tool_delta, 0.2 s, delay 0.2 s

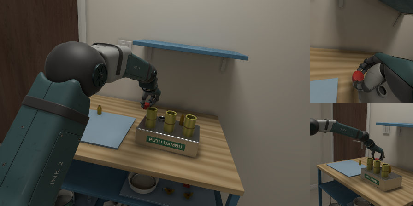R 0 330 794, -27 92 29, 72 0 69, 28, tips 15 25 124, 24 68 125, 7 67 125. Camera 458, 4 37 93, 99 -12 0

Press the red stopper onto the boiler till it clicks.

R431516461495500512485t501515496i499492498m500492498
